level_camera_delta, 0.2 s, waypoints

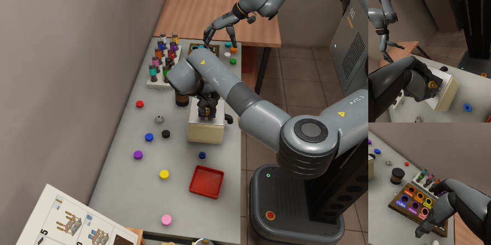R 136 646 968, -1 100 0, -99 -1 17, 96, tips 17 -13 122, 29 106 123, 6 107 125, -18 107 121. L 64 660 620, 0 100 -1, -60 -1 -80, 25, tips 16 -26 123, 25 -67 124, 6 -67 124, -13 -40 67. Base. Camera 1642, -2 76 65, 100 2 0

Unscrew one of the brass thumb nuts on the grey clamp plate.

R500500500 L500501500499554499500t499500500i500500500m500500500r500500500 B500500500
